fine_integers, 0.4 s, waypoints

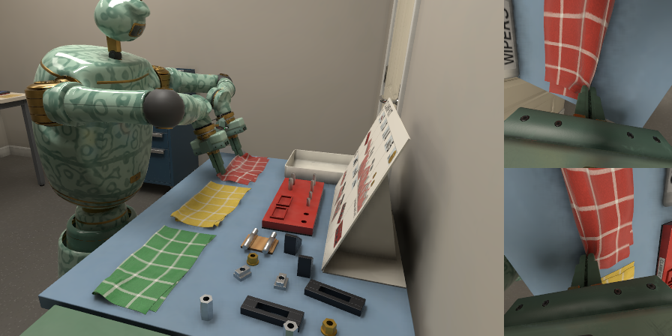R 456 41 20, 37 0 -93, 93 0 37, 2. L 455 228 21, 38 -1 -93, -93 0 -38, 2. Base. Camera 844 -935 430, -26 90 -36, 96 28 2
45640,4109,1970,20101,20187,3838,217,45538,22753,2085,-20111,20170,-4109,220,0,0,0

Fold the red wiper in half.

45607,4115,2117,20103,20183,3839,1617,45510,22741,2214,-20158,20069,-3973,1620,0,-2,0
